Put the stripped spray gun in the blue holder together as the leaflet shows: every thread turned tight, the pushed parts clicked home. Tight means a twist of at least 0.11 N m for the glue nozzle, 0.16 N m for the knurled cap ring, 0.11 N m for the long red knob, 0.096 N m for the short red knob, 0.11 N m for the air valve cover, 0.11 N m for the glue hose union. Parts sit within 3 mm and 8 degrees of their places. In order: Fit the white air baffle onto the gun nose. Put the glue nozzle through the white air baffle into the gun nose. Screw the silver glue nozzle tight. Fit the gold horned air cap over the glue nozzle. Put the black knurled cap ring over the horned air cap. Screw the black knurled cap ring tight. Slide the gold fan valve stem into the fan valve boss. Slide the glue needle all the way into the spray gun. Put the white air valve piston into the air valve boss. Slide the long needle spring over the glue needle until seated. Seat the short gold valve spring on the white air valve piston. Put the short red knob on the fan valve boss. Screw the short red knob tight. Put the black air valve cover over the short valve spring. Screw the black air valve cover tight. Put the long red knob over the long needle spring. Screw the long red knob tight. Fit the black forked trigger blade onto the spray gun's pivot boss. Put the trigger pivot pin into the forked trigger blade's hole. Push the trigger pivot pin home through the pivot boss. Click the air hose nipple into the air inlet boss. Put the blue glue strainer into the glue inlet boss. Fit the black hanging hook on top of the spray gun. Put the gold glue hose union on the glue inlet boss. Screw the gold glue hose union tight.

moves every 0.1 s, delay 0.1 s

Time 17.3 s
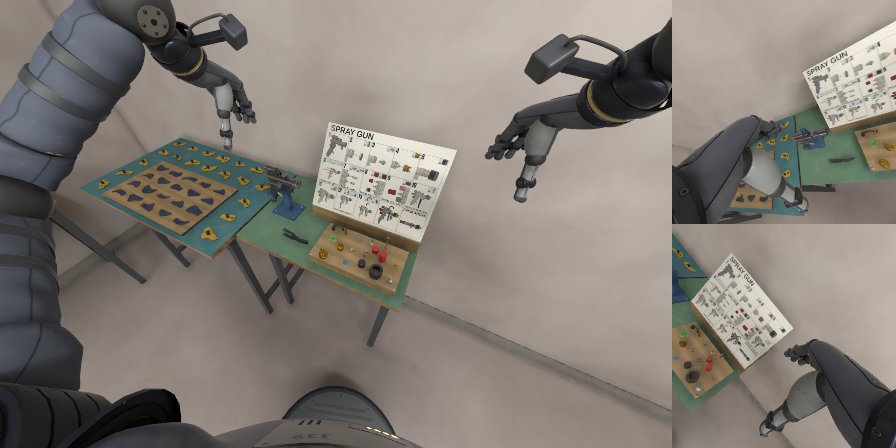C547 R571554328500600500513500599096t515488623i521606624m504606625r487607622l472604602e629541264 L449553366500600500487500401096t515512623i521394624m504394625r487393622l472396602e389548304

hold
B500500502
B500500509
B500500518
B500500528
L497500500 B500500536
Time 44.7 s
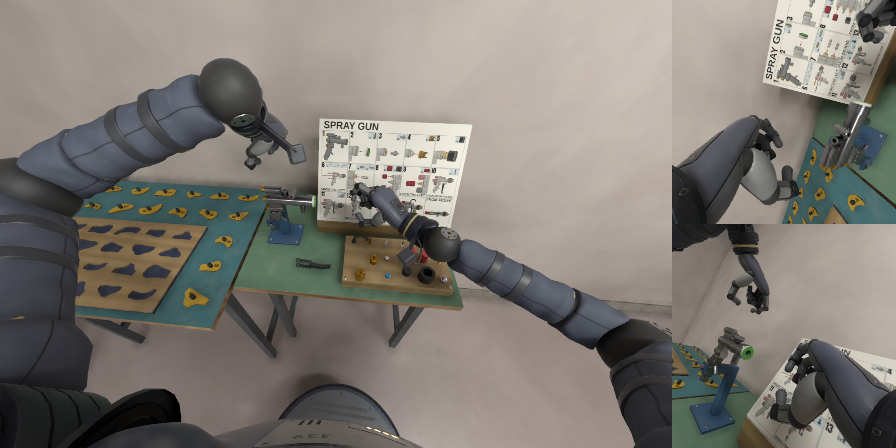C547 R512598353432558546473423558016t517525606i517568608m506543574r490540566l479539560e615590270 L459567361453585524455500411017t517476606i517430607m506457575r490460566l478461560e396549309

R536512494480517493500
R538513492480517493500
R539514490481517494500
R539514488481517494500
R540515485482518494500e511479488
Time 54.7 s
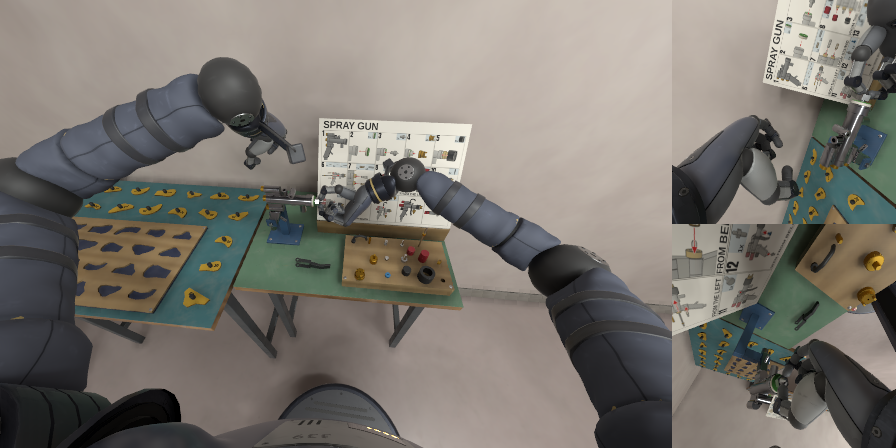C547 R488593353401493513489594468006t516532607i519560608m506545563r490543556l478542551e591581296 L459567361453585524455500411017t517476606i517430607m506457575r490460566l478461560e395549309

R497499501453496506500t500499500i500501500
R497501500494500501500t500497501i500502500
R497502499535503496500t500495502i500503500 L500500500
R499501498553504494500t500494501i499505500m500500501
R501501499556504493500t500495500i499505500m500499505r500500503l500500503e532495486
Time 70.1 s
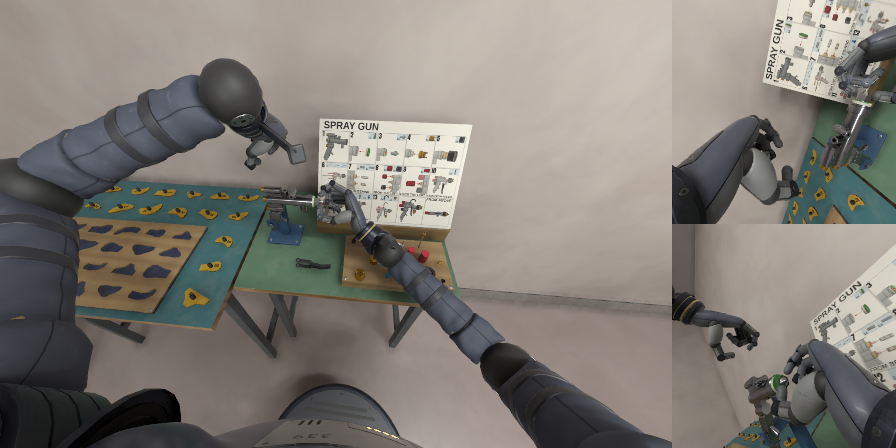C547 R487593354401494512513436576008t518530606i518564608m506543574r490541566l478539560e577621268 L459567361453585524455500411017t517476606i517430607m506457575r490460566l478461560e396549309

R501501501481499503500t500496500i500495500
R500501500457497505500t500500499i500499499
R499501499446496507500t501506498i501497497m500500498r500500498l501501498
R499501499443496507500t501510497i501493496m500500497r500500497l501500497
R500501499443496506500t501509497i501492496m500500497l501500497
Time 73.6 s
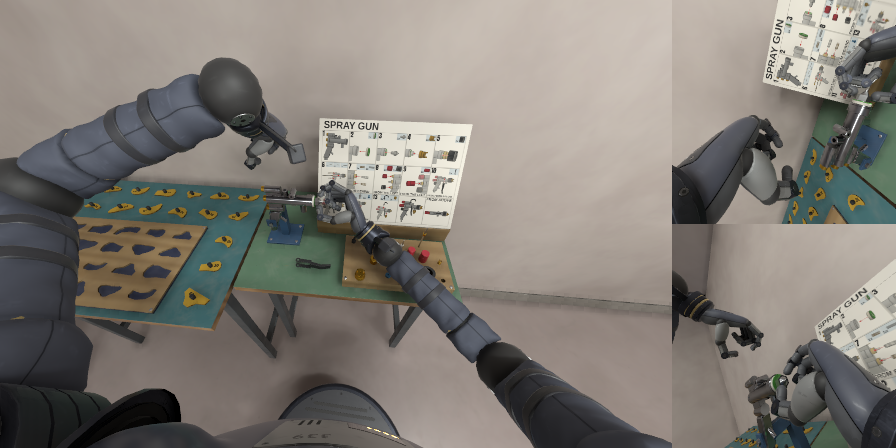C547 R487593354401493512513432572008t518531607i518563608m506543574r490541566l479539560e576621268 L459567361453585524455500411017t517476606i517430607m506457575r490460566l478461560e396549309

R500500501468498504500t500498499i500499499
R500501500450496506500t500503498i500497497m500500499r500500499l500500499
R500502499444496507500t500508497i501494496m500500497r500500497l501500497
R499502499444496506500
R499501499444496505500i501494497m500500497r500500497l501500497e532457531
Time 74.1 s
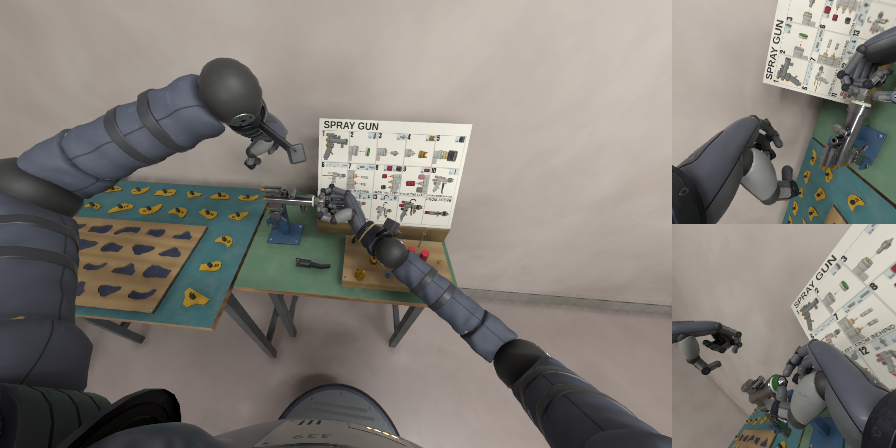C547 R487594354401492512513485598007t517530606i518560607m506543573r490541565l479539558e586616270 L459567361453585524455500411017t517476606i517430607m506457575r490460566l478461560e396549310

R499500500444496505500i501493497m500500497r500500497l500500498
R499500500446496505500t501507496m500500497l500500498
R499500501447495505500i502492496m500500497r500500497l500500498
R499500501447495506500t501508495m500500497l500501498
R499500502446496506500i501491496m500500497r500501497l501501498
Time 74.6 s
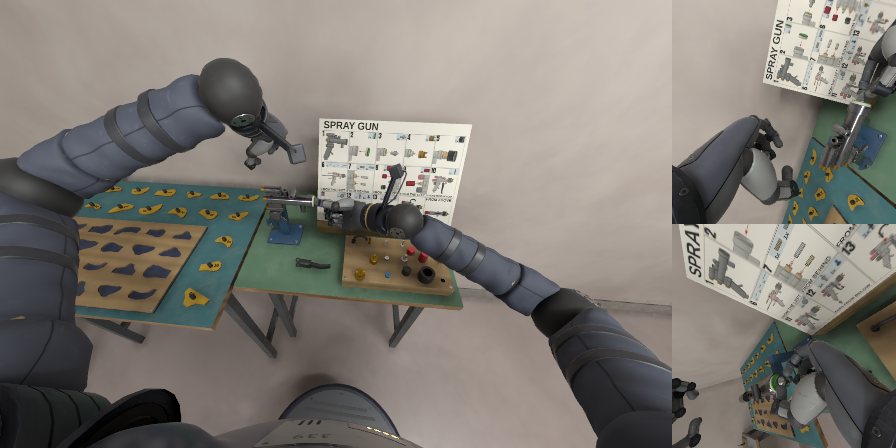C547 R487594353401493512501584555007t518530607i519560607m506543568r491540560l479539554e597591288 L459567361453585524455500411017t517476606i517430607m506457575r490460566l478461560e396549310

R499499503445496506500
R499500503445495506500t500509494m500501497l500501498e478488519
R499500503445495507500r499501498
R499500504444496507500
R499500504444496507500
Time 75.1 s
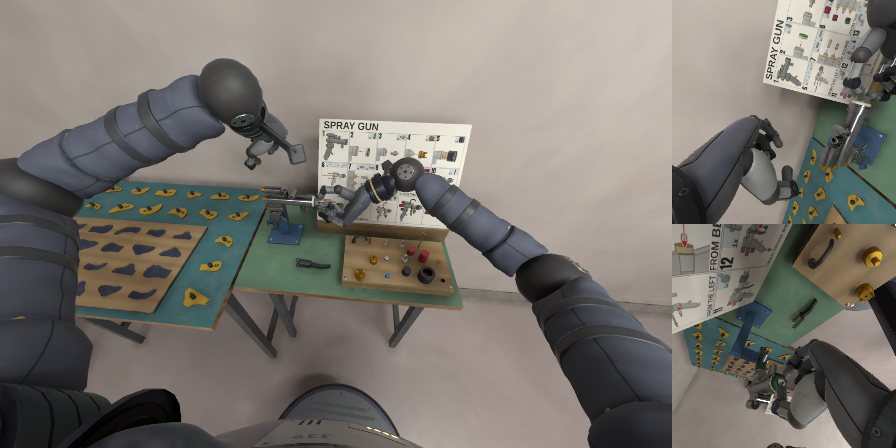C547 R487593353401493512489593465007t518530608i518560608m506544564r490541557l479541552e588586296 L459567361453585524455500411017t517476606i517430607m506457575r490460566l478461560e396549310

R499501504451497506500
R499501503472499504500
hold
hold
hold
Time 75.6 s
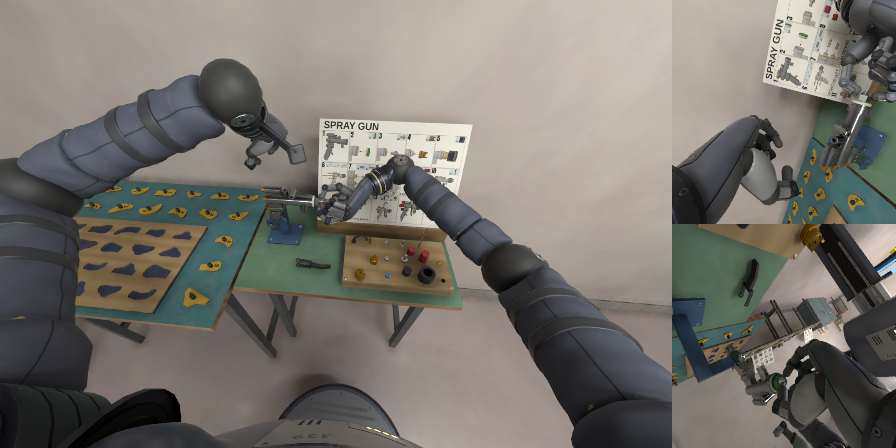C547 R487592353401493512486550414007t517531607i518560608m506545563r490542556l478541551e577586300 L459567361453585524455500411017t517476606i517430607m506457575r490460566l478461560e396549309

Rt500506497i501494497r500501500
Rt500501499i500498499r500501500
R498503503t500499500i500501500r500499500
Rt500497500i500503500r500499500
R498502502500500500500t500496500i499504500
R499501502500500500500t500494500i499506500m500500501r500500501l500500501
Rt500497500m500499505r500499504l500500503
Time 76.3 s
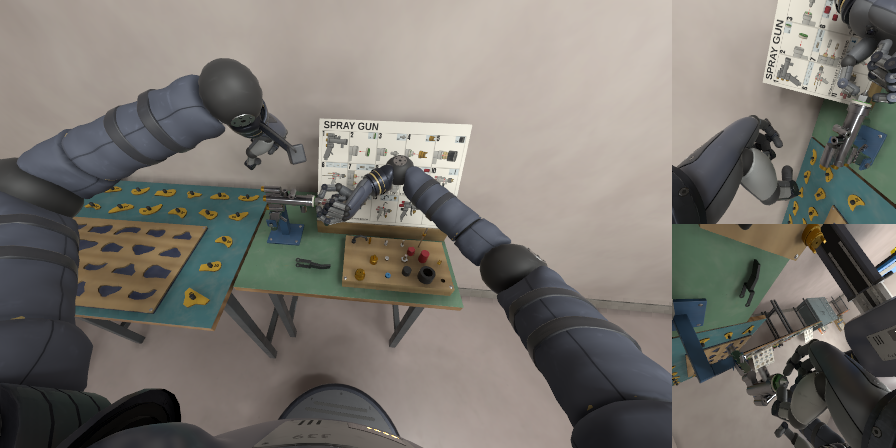C547 R487593353401493512486549414011t517528607i518563608m506545563r490541556l478541551e576586300 L459567361453585524455500411017t517476606i517430607m506457575r490460566l478461560e396549309

Rt500500499m500500506l500499503
R501500500508501499500m500500506r500499507l501498505
R500501500529503497500m500500506l501499504
R500502500548504495500r500500504l501499504e532498490
R501501499556504493500m500500503r500500502l500500502
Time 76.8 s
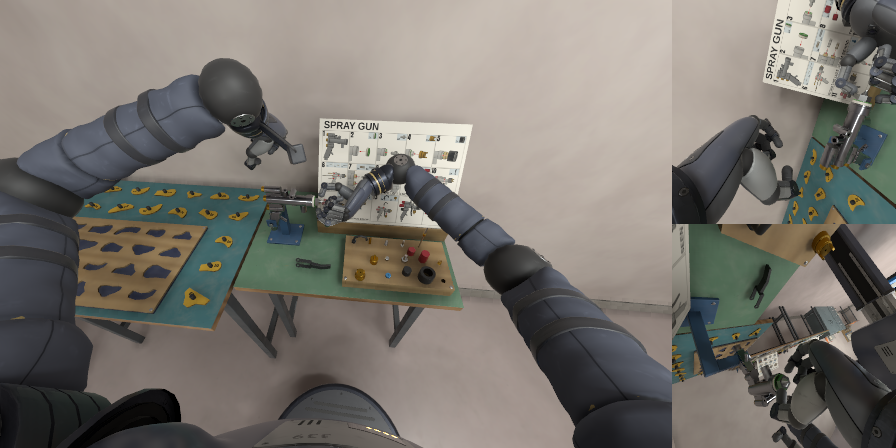C547 R487593353401493512486573433014t517526606i517567608m506544572r490540564l479539557e584586297 L459567361453585524455500411017t517476606i517430607m506457575r490460566l478461560e396549309

R501501499558504493500t501505500i501495500l500500502
R500501500558504493500r500500501
R500500500551504494500t500504500i500495500
R500500499529502497500t499499500i500495500
R499501500501500500500i500495500
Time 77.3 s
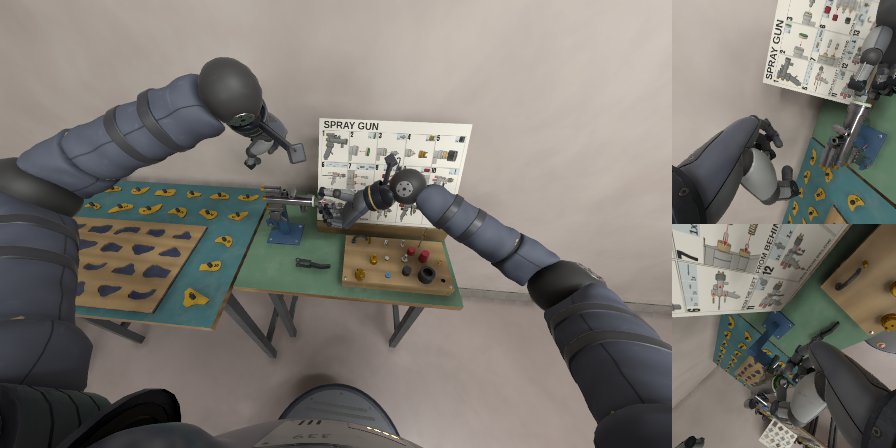C547 R487594353401493512496598521009t518529607i518563608m506544574r490540566l479539560e595587291 L459567361453585524455500411017t517476606i517430607m506457575r490460566l478461560e396549309

R499501501471499503500i501495500
R500499501451497505500i501494500
R500498500443496507500t500501499i500499499
R499497500442496507500t501505498i501496497m500500499r500500499l500500499
R499496500442495507500t501506498i501495496m500500497r500500497l500500497
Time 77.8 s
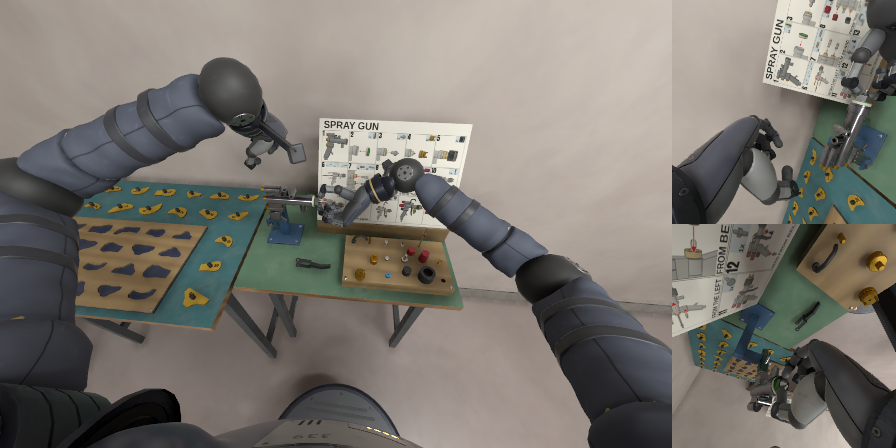C547 R487594353401493513489594467009t517527607i518558609m506544574r490540566l479539560e589586295 L459567361453585524455500411017t517476606i517430607m506457575r490460566l478461560e396549309

R500496499449496507500t501505499i501494497
R500497499471498504500t501504498i501492496m500500497r500500497l501500497
R499497500491499502500t500504498i501491495m500500497r500500497l501501498
Rt500504497i502490494m500500497l501501498
Rt500505497i502489494m500500497r500500497l500500498
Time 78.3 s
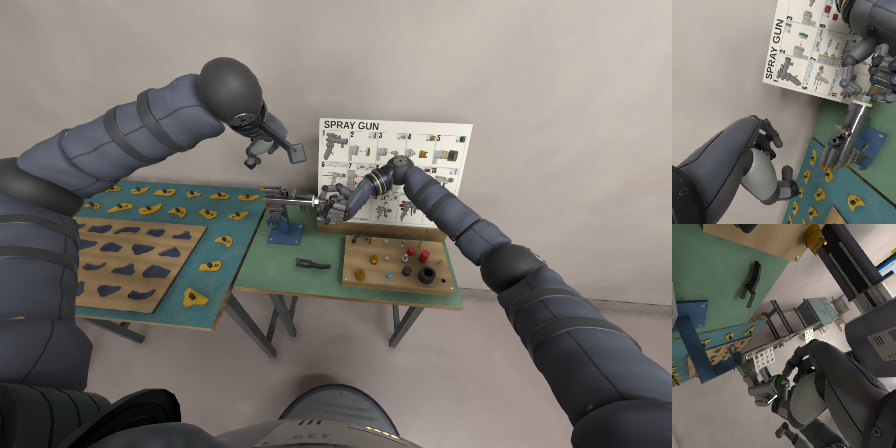C547 R487593353401493512486549414005t518532606i518560609m506544569r490540562l479540556e576586300 L459567361453585524455500411017t517476606i517430607m506457575r490460566l478461560e396549309

R500500499500500500500m500500497r500501497l500500498
Rt499505497i502488494m500500497l500500498
Rt500506496i503487493m500500497r500501498l500501498
Rt500507496m500501498
R499500500t500505497i501490495
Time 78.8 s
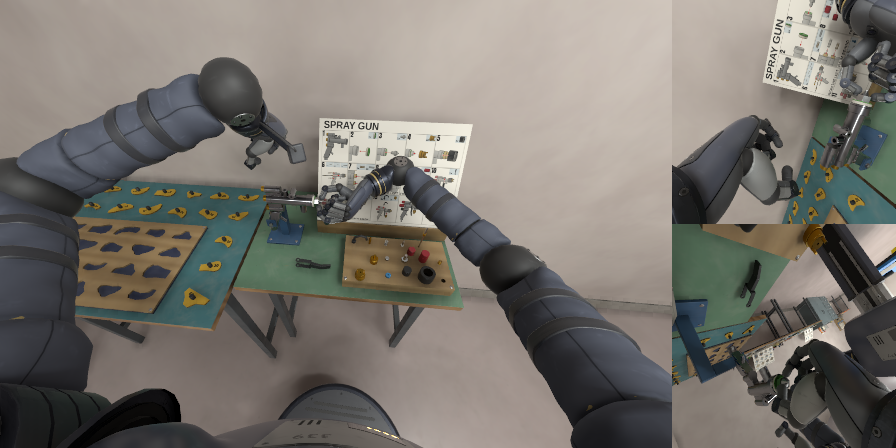C547 R487593353401492512486549414005t518532607i520559609m507544564r490541558l479541552e576586300 L459567361453585524455500411017t517476606i517430607m506457575r490460566l478461560e396549309

R499500500t500502499i499496498m500500501
R498499500t500499500i498501500r500500501l500499501
Rt501497500i499503500
Rt501496500i499504500
Rt500495500i499505500
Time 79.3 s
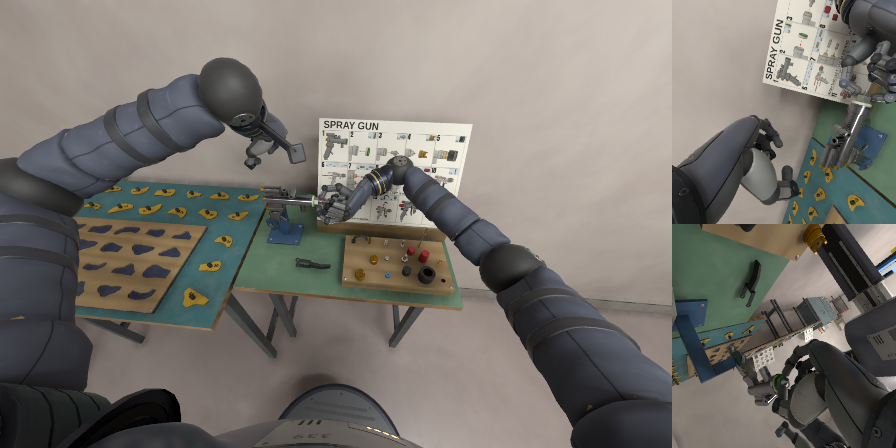C547 R487593353401493512486549414007t518531607i519561609m507544565r490541558l478540553e576586300 L459567361453585524455500411017t517476606i517430607m506457575r490460566l478461560e396549309

Ri499506499m500499504r500500502l500500502
Rt499499500i499504499m500500506r500499504 L500500500
Rm500500506r500499504l501498503
Rm500500505r500500504l501498503
R500500500504500499500r499501503
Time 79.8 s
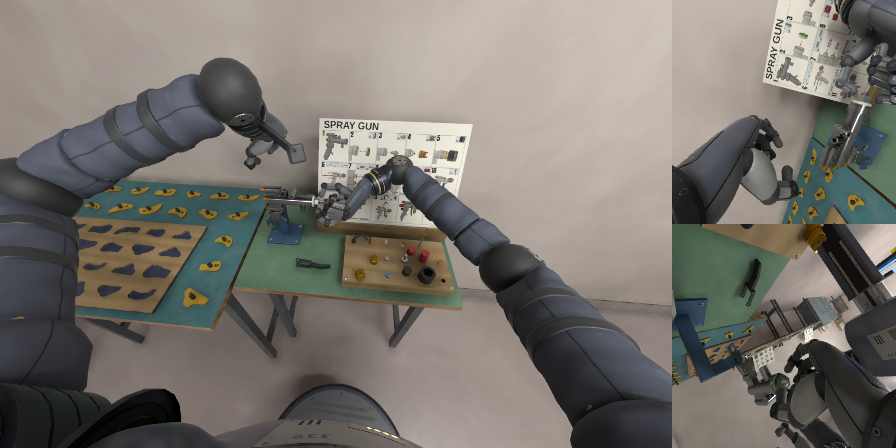C547 R487593353401493512486549414014t517527607i518567608m507544571r491540562l479539556e576586300 L459567361453585524455500411017t517476606i517430607m506457575r490460566l478461560e396549309

R500500500525502497500m500500502r500500502l500500502
R500501499546504495500r500500502
R501502499556504493500
R501501499558504493500t500504500i500495500l500501501
R501501500557504493500t500505500l500501501e530503483
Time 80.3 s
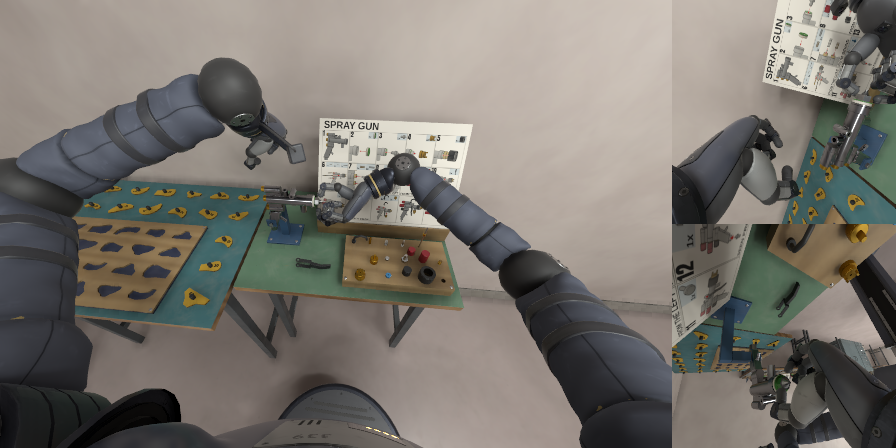C547 R487594353401493512488589456014t517527607i518568608m506544574r490540566l479538558e586586296 L459567361453585524455500411017t517476606i517430607m506457575r490460566l478461560e396549309

R501501500553504494500i500495500
R500500499533502496500t500498500i501494500
R499501499507501499500t500498499i501494500
R500501501477499503500i501494499
R500500501454497505500t500501499i500499499
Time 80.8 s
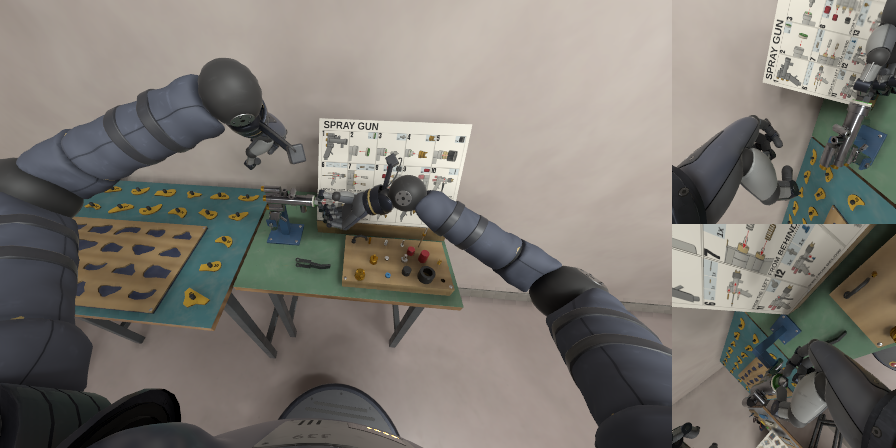C547 R487594353401493512496597526009t517528607i518559609m507544574r490540566l478539559e595588290 L459567361453585524455500411017t517476606i517430607m506457575r490460566l478461560e395549309

R500498500444496506500t501507498i501496497m500500499r500500498l500500499
R499497499442496507500t501510497i501493496m500500497r500500497l501500497
R499498500441495507500t501511496i502490495
R499498501445495507500i502489494m500500497r500500497l501501497
R499498500466497504500i502488493m500500497r500500497l501501498
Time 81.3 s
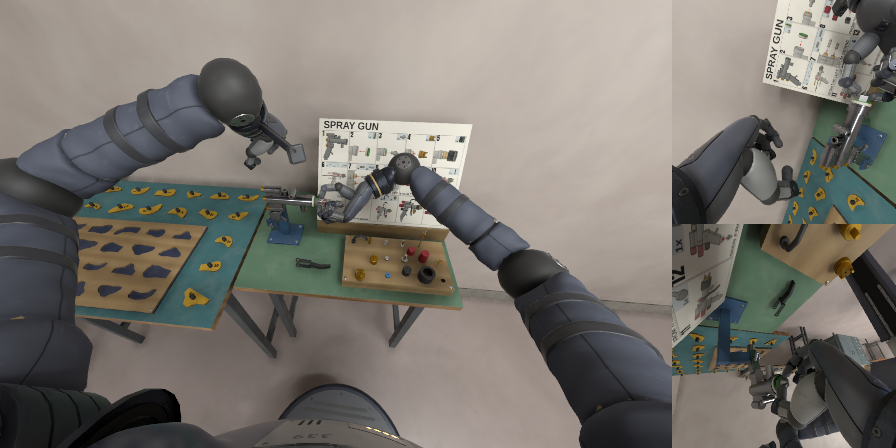C547 R487593353401493512487574434006t518531607i518559609m507544571r490540563l479539557e581586298 L459567361453585524455500411017t517476606i517430607m506457575r490460566l478461560e395549309

R498498500488499502500m500500497l500500498
Rt503509495m500500497r500500497l500500498
hold
R498498500498500500500m500500497r500501497l500501498
R498498500492499501500
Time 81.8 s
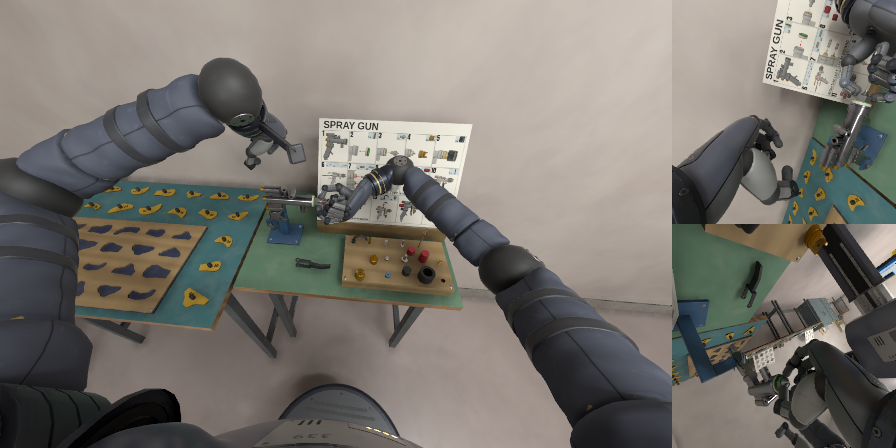C547 R487593353401493512486550415006t515531607i518560609m507544567r491540559l479540554e576586300 L459567361453585524455500411017t517476606i517430607m506457575r490460566l478461560e395549309

R499498501487499502500m500500497r499501498l500501498
R498498501485499502500
R498498501486499502500
R499498501491499501500t505509495m500501499r500501499l500501499
hold
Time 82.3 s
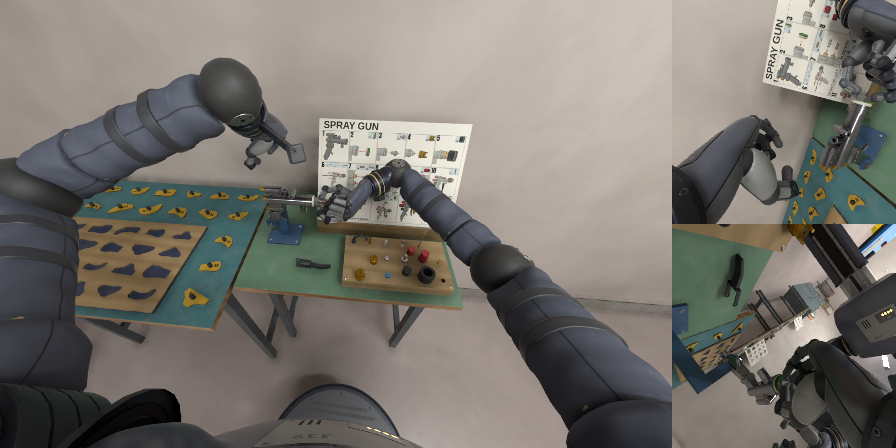C547 R487594353401493512487530406006t514531607i518561609m507544563r490541557l478541551e571587301 L459567361453585524455500411017t517476606i517430607m506457575r490460566l478461560e395549309

hold
hold
R500500500500500500500
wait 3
Rt504505497i502492496r500501500
R499499501499500500500t500501500i500498500r500501500
R498498501t500499500i500501500r500499500
Rt499497500i499503500r500499500
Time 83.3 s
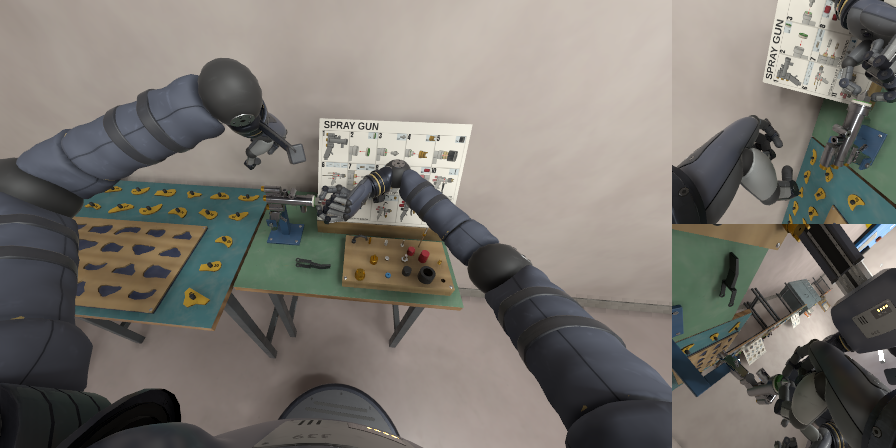C547 R487593354401493512487530405006t514532607i518561609m507545563r490543556l478542551e571587301 L459567361453585524455500411017t517476606i517430607m506457575r490460566l478461560e395549309

Rt499495501i499504500
Rt500494501i499507499m500500502r500500501l500499501
Rt502498500m500499506r500498503
Rt503500499i500503499r500499506l501498505
Ri500500499m500500506r500499504l501499504
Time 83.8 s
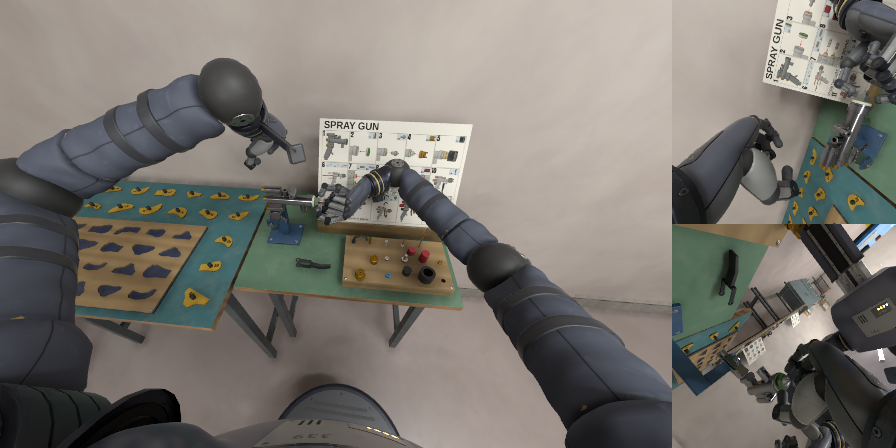C547 R487593354401493512487529405015t516526607i517569608m507544568r490540559l478541553e571586301 L459567361453585524455500411017t517476606i517430607m506457575r490460566l478461560e396549309

Rm500500506r500500503l501499506
Rr500500502
Ri500499500r500500502l500499504
Rr500500502l500500502
Rr500500502l500500501
Rr500500502
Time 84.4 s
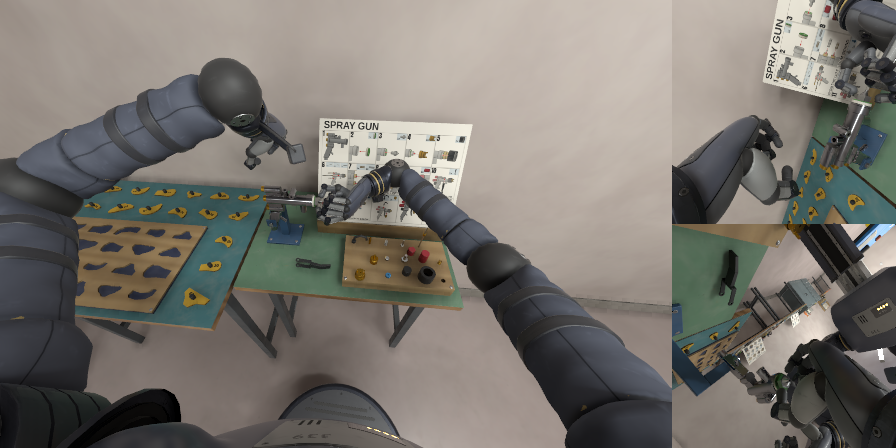C547 R487593354401493512487529405014t517527607i517567608m507544574r490540564l479539559e571586301 L459567361453585524455500411017t517476606i517430607m506457575r490460566l478461560e396549309

R500499500507500498500
R499498499524500492500
R499498498539500489500
R500499498546500491500
R501500499548500494500
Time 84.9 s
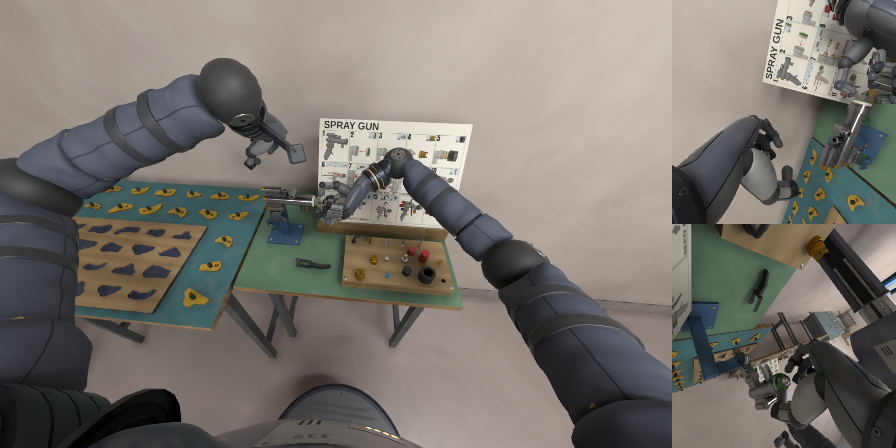C547 R487593353401500510492566426014t517527607i517567608m507544574r490540566l479539560e577584301 L459567361453585524455500411017t517476606i517430607m506457575r490460566l478461560e396549309

R501501500548500495500
R500501500547500495500t501505500i501495500e526500489
R500501500546500496500
R501500500538499497500i501495500
R501500499520500498500t500497500i500495500
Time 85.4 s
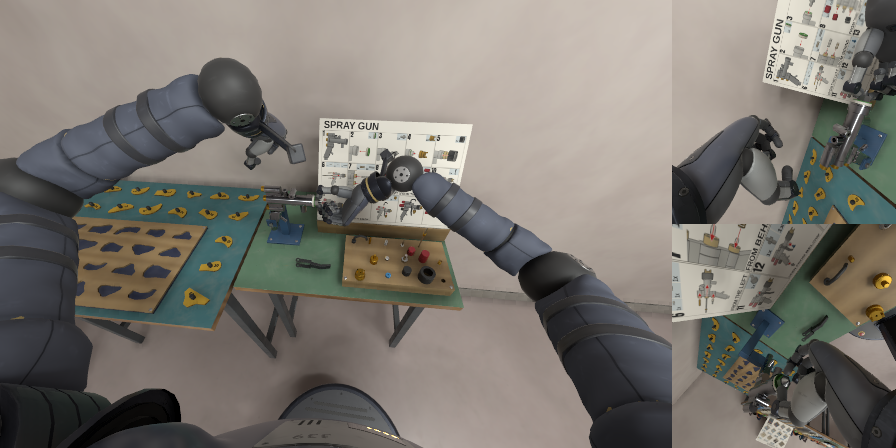C547 R487593353400500510500600505008t518530607i518563608m507544574r490540566l479539560e591584295 L459567361453585524455500411017t517476606i517430607m506457575r490460566l478461560e396549309

R500500500497501500500i500495500
R499500501470500502500i500497500
R499499501451500504500t500504498i500497498
R499498499445500505500t501509496i502493495m500500497r500500497l500500497
R499497499446500506500t501513494i502489493l501500497
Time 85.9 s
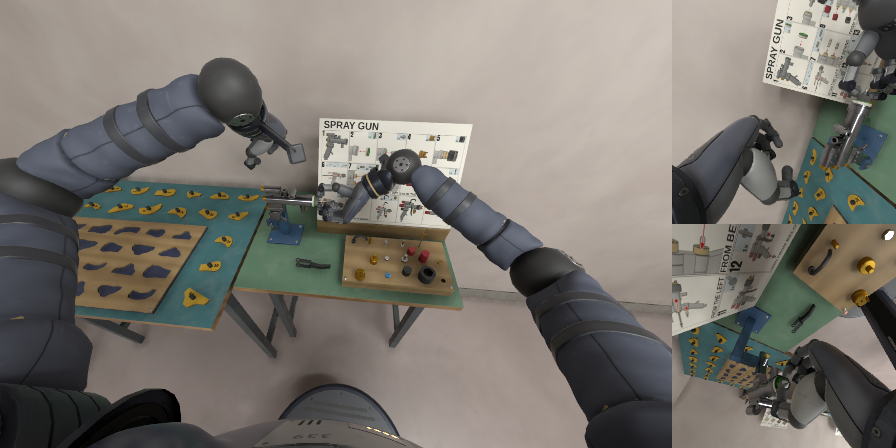C547 R487594353401501510497594465008t517529606i518560608m507544574r490540566l479539559e588584296 L459567361453585524455500411017t517476606i517430607m506457575r490460566l478461560e396549309

R499496497447500506500t501511495m500500497r500500497
R499495497457500504500t501511496i502487493m500500497r500500497l501501498
R499493496477499503500m500500497l500500498
Rt504511495m500500497r500500497l500500498e498496502
Rm500500497r500500497l500500498
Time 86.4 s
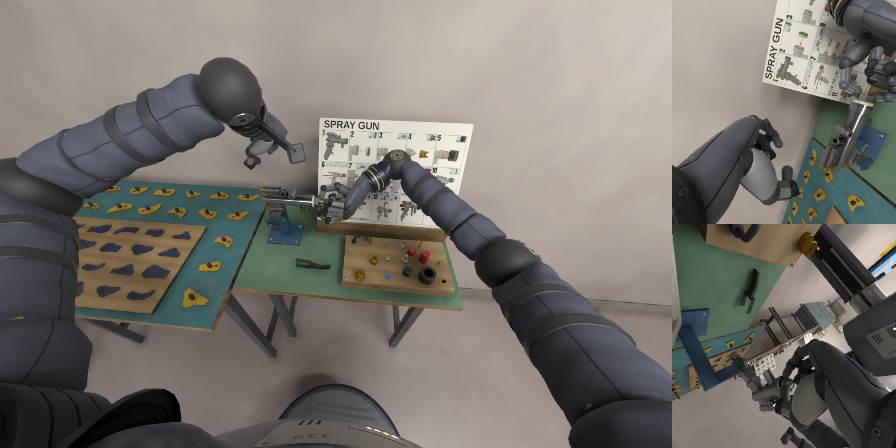C547 R487594353401501510492548413004t514532606i518559608m507544568r490540561l479540555e574584300 L459567361453585523455500411017t517476606i517430607m506457575r490460566l478461560e396549308

hold
Rm500500497r500501498l500501498
R499491495500500500500t505512493i503486492m500500497l500501498
R499490494497500500500t505513493r499501498
R498489494494499501500m500501498r499501499l500501499
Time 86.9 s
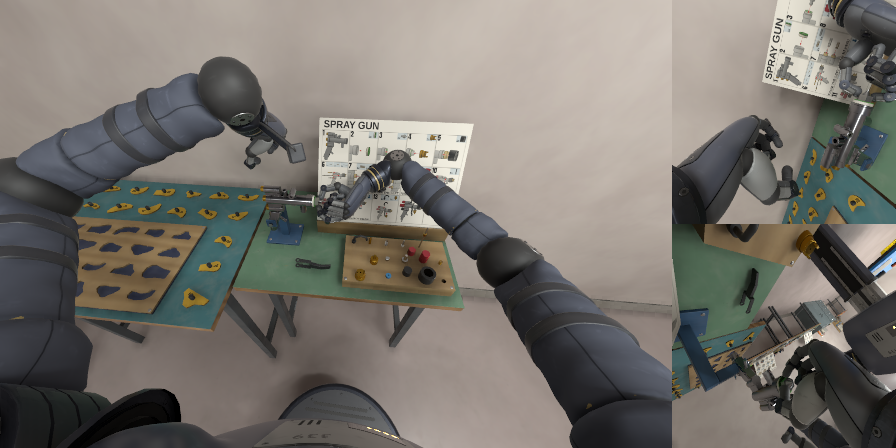C547 R487594353401501511491547412004t514533606i519559608m507544564r491541557l479541552e575583301 L459567361453585523455500411017t517476606i517430607m506457575r490460566l478461560e396549308

R498488493493499502500i502486491l500501499
R498487493495499502500
R498488493498499501500r500502499
Rt501515492i497486492
hold
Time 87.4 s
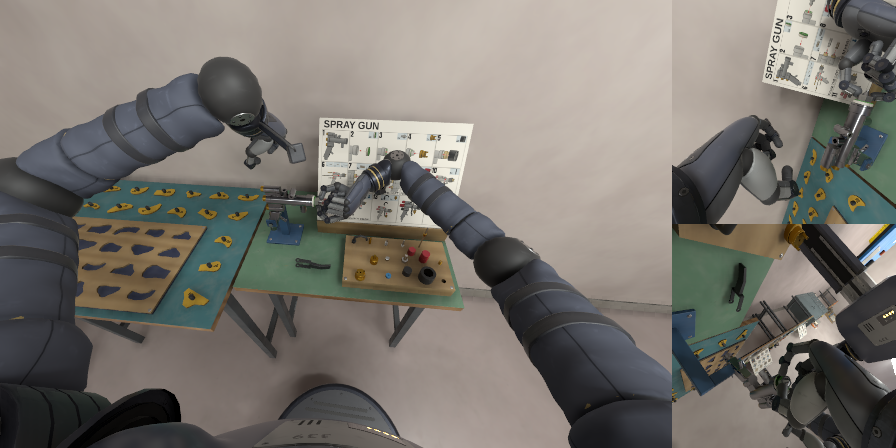C547 R487593353401501510491539408004t518533607i524558608m507545562r490543556l478542551e573583301 L459567361453585523455500411017t517476606i517430607m506457575r490460566l478461560e396549308

hold
R498492495507500501500t504514492m500500501
R497495496513500500500t504507496i500492494m500499504r500499502l501499502
R497494496519499499500t503498499i499503498m500499506r500498507l500499504
R497493495522499498500t503494500i499508499m500498508r500498506l501498507
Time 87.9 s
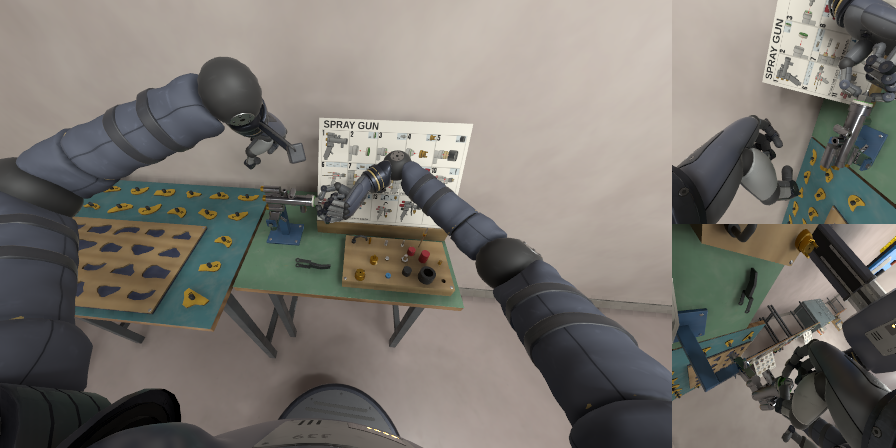C547 R487594354401500511491550414004t515533607i518559609m507544565r490542557l479541552e574584301 L459567361453585524455500411017t517476606i517430607m506457575r490460566l478461560e395549309

R498493495515499499500t502493500i498509499m499499508l501498506
Rt501499500i500498501r500499505l500499505
Rt501500500i500496501m500501503
Rt500501500l500500501
Rt500499500i501495500
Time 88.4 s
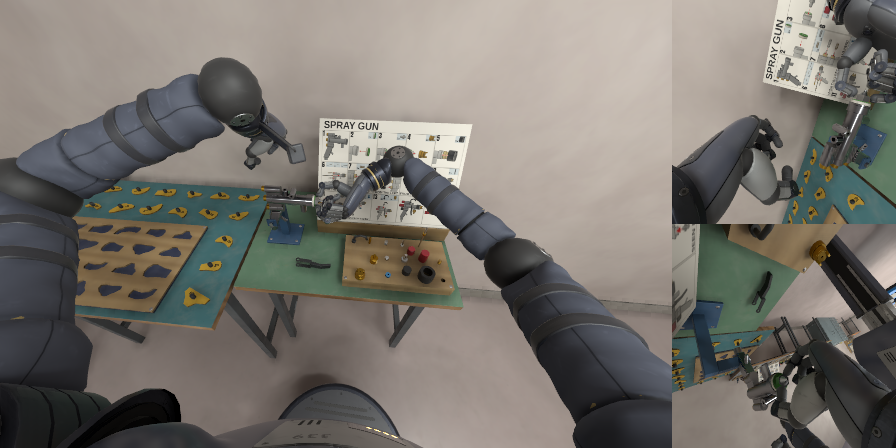C547 R486593353400500510493564423009t518528607i518562608m506543574r490540566l478539560e577583301 L459567361453585524455500411017t517476606i517430607m506457575r490460566l478461560e396549309

Ri501494500
Rt500504499i501496498
Rt501511496i502491494m500500497r500500497l500500498
Rt502516493i503487490l501500497
R500499501t502515493i503485490m500500497r500500497
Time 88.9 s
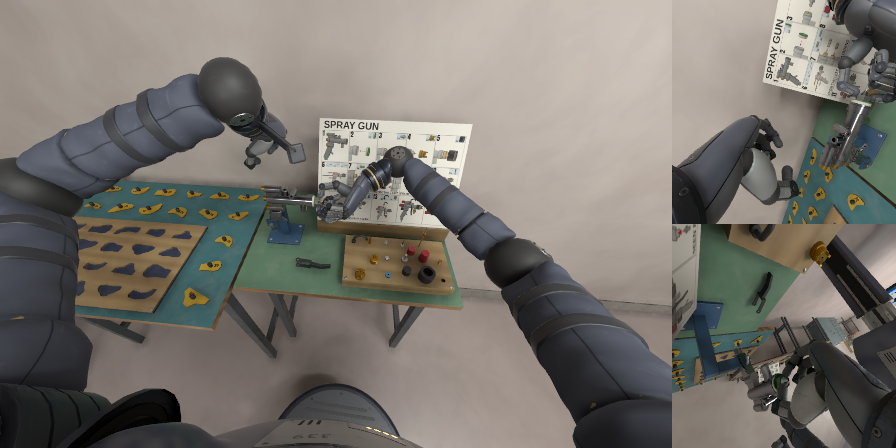C547 R486592353400500509493564423006t518532606i521560608m507544572r490540564l479539558e578583301 L459567361453585524455500411017t517476606i517430607m506457575r490460566l478461560e396549309

R500498499498500500500t501516492i500483489m500500497r500500497l501501497
R500496498495500500500m500500497r500500497
R499493496493500500500m500500497r500500497l500500498
R499491495493500501500m500500497r500500497l500500498
R499490494495500501500
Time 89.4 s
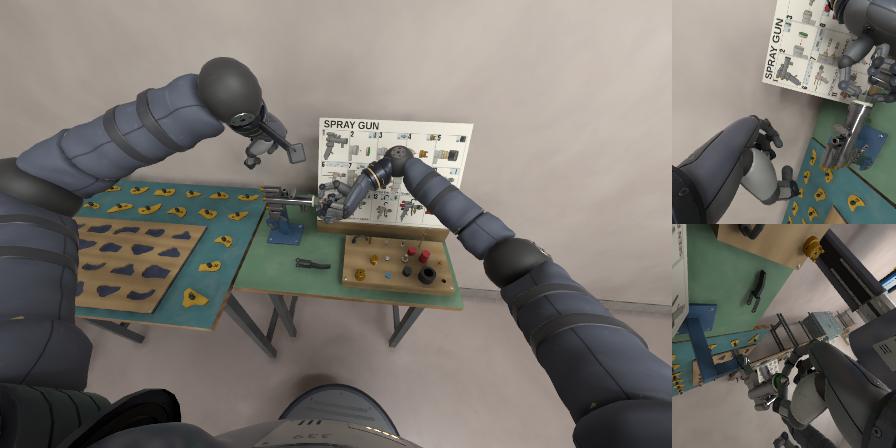C547 R487592352401501510492557418005t518532606i520560608m507544568r490540560l479540555e577583300 L459567361453585524455500411017t517476606i517430607m506457575r490460566l478461560e396549308

R499489494496500501500m500500497r500501497l500501498
hold
R499491495499499501500m500500497l500501498
hold
Rm500501498r499501499l500501499
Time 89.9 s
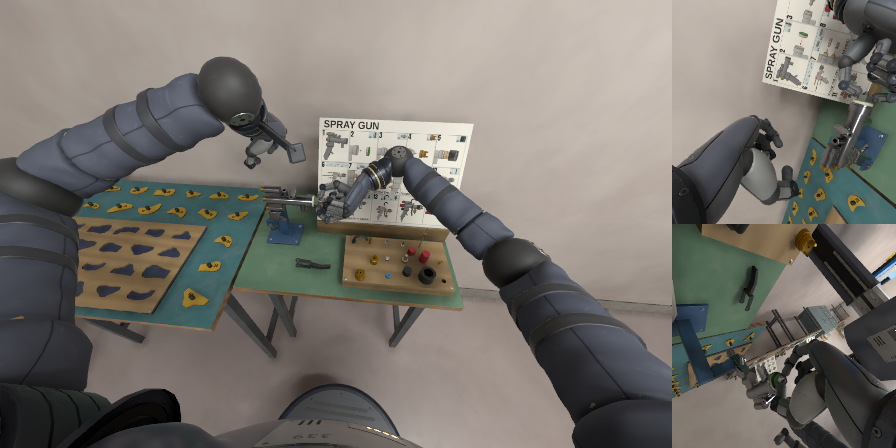C547 R487591351400501510492553415005t520532606i520560608m507544564r490541557l478541552e577583300 L459567361453585523455500411017t517476606i517430607m506457575r490460566l478461560e396549308

R499492496t499512494i501486492
R499496498t500504498i500495498m500500501r500501500
R499500500t500499500i500501500r501499501l500499501
R499502502t500497500i500502500
R501503502t500496502i500504500
R511503501t500495501i500504500
